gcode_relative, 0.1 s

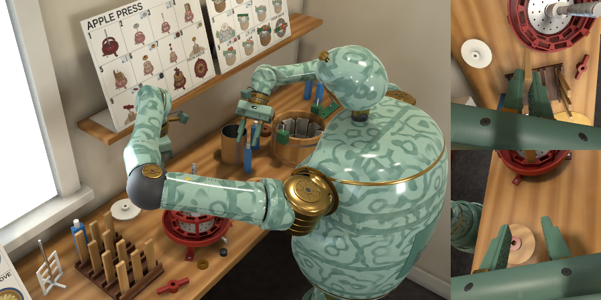R 442 -86 184, -17 63 -75, 96 27 1, 41. L 491 245 249, 1 1 -100, -90 44 0, 9. Base. Camera -287 916 1057, 51 -63 -59, -77 -63 1

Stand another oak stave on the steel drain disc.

T2 G91 G1 X-8.3 Y-24.5 Z7.9 A0.1 B-0.2 C-6.9 S0.0
